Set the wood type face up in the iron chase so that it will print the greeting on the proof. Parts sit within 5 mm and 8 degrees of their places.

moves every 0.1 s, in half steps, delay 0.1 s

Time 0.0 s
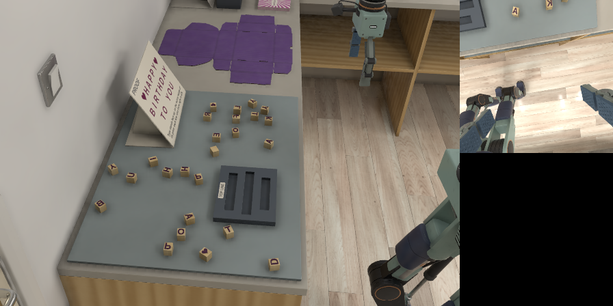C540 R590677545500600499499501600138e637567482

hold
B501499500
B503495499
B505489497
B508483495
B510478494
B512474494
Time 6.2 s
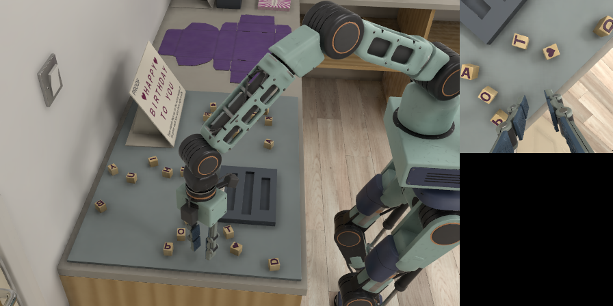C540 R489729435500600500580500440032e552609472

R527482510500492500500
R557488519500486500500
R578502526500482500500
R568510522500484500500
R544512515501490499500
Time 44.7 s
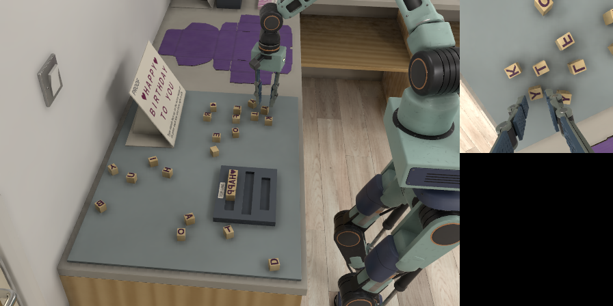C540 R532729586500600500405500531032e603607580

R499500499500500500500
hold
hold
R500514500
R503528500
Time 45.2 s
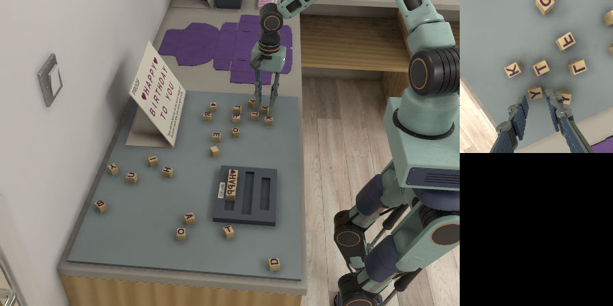C540 R532729586500600500405500530032e603607579

R503528500500502500500
R500518500
hold
R500504500
hold
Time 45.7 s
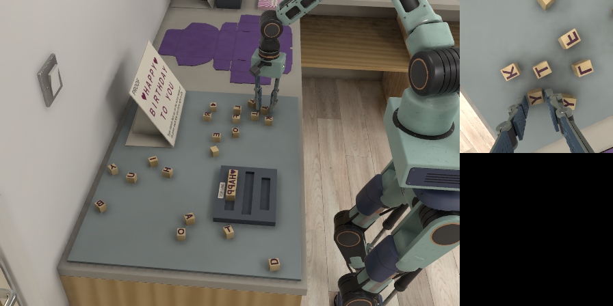C540 R532734586500600500405500531032e601610580

R500500500500500500482
hold
hold
hold
hold
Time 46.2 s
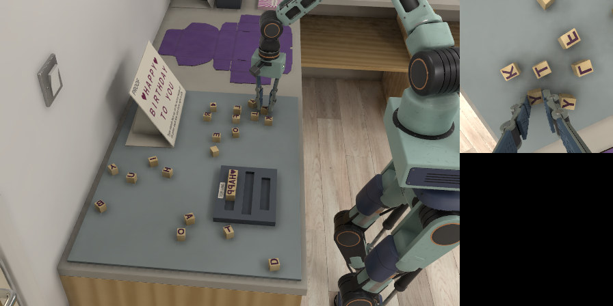C540 R532734586500600500405500531023e601610580

hold
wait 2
R500474500
R500452497500502500500
R498454487500512500500
R493468473499526499500
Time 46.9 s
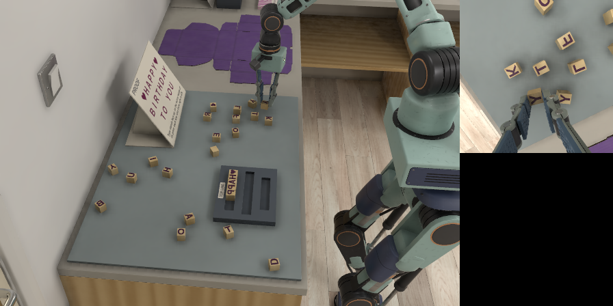C540 R532727585500600500406500533023e602606579

R482460446499550499500
R477450418500572500500e475444451
R472464397500582500500
R469488386497586500500
R466500383497588500500
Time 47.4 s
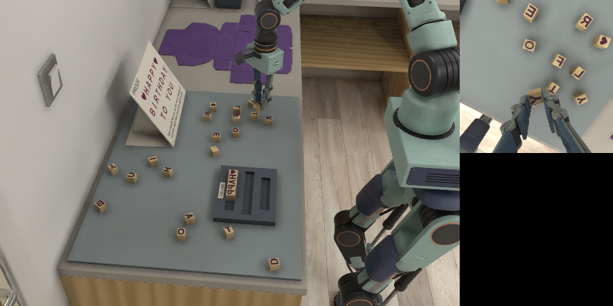C540 R527718565500600501441500581023e596594567

R469500380499590499500
R469498380500590500500e443476427
R468498382499590501500
R466500380499592501500
R466500380499590501500
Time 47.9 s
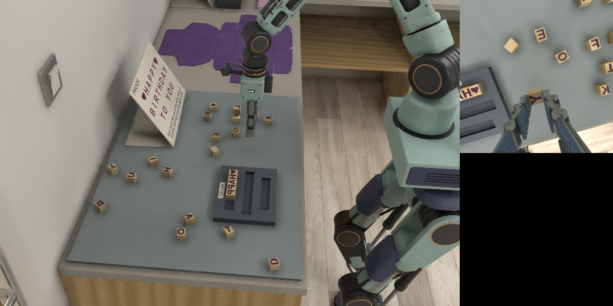C540 R518718532500600500522500598023e580586547

R468500379497590500500
R468500382497590500500
R468504384500590500500e460506418
R469510383500588500500
R471524387499586501500
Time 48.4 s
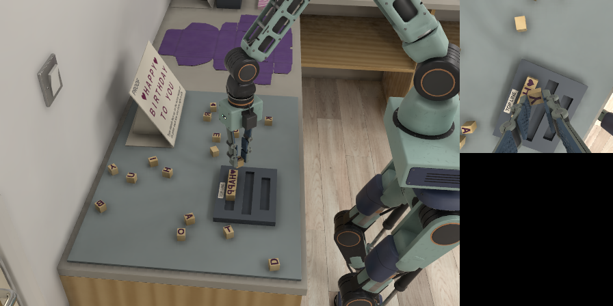C540 R510719499501600500588499547023e567585523

R473534398499582501500
R479530427499562501500
R488518455500538500500
R494512480499516501500
R499510496499504501500
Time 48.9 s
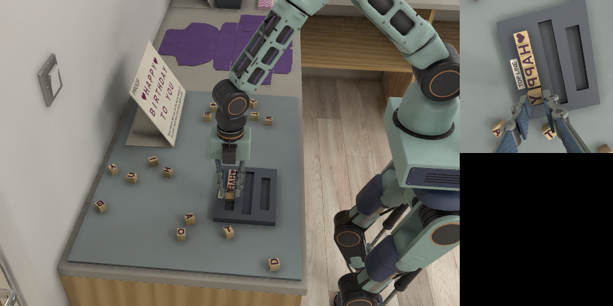C540 R504725479501600500600499492023e558591504

R501506501
hold
hold
hold
R501510501
R501520504
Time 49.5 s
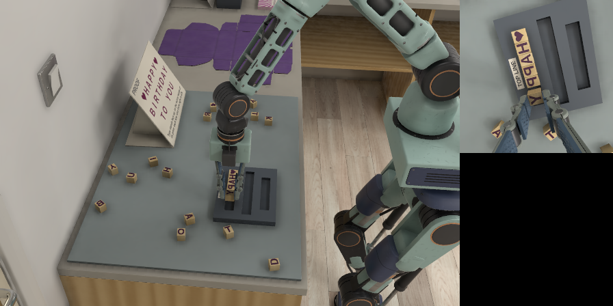C540 R504727479500600499600500492023e558591503

R500522503
R500518503
R500516503501500501500
R500514503
R501508501
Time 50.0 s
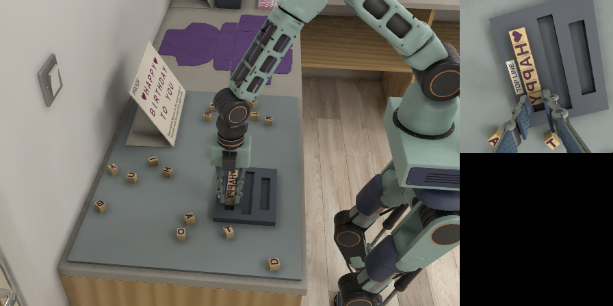C540 R504732480500600500600500492023e555594502

hold
hold
R501502501500500500510
R501502501500500500509
hold
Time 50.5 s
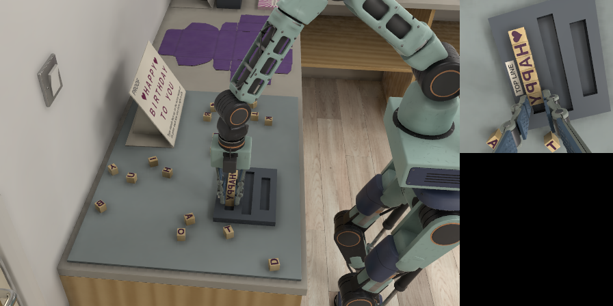C540 R505733480500600500600500492026e555594502

hold
hold
hold
R499478501e507490513
R499460501e516480515
R499460513500494500500e517480517
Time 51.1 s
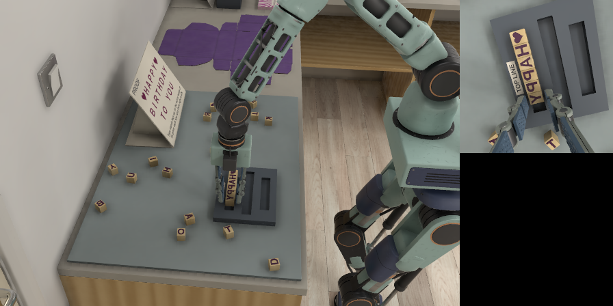C540 R504729480499600500600501492032e556593503

R497470528500484497500e514486525
R492470559500468497500e516488547
R487468588500456500500e519488566
R487478608500450500500
R486492618500446500500
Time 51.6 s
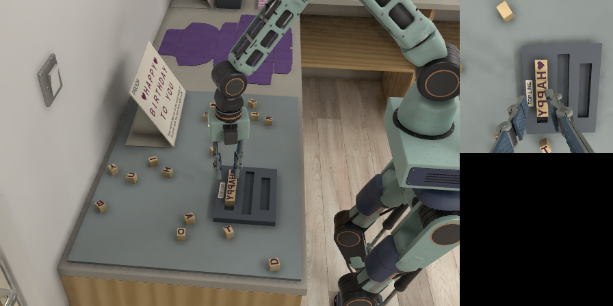C540 R502720495500600500598500519032e561589514

R484502622500444500500
R484502622500446500500
R486500620500446500500e512524582
R486500618501446499500e514528578
R486502620503446500500e515532573
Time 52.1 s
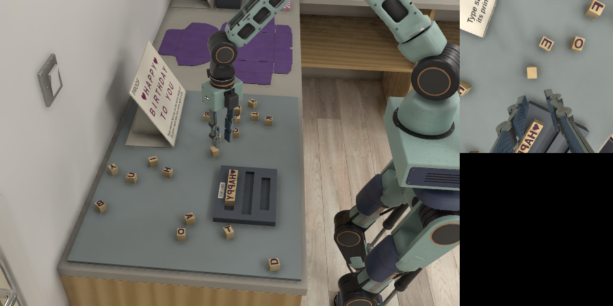C540 R498720528500600499575500566032e564593536

R486502618501446501500
R486500620501446501500
R486502620500446500500
R486510618500446500500
R486518615501446501500
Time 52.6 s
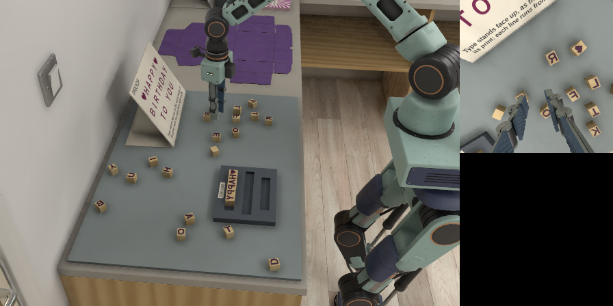C540 R493720562500600499533501594032e568603555

R487528610503448500500e502568549
R487536599503452500500
R491532572501464501500
R495518542501478501500
R497508520
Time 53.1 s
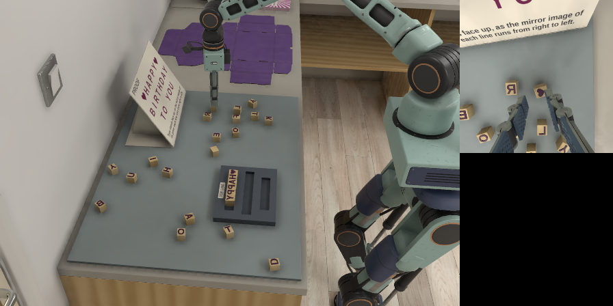C540 R490728587500600499492501600032e568621567

R497502506501498501500
hold
hold
hold
hold
R501516499
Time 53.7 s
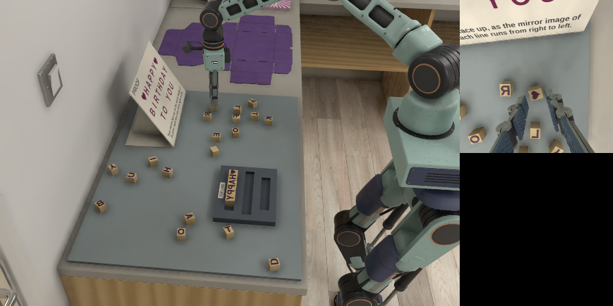C540 R490728588500600500489500599032e568623568

R503530500
R501528501
R499516501
R500508500
hold
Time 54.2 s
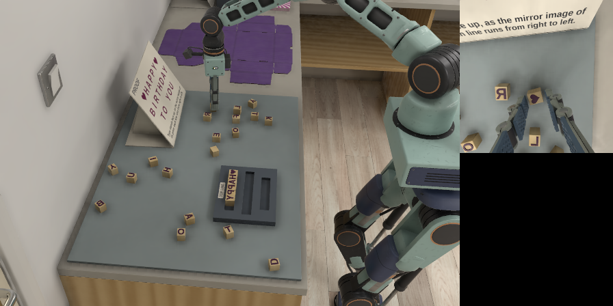C540 R490734589500600500489500599032e567626568

hold
R500500500500500500482
hold
hold
hold
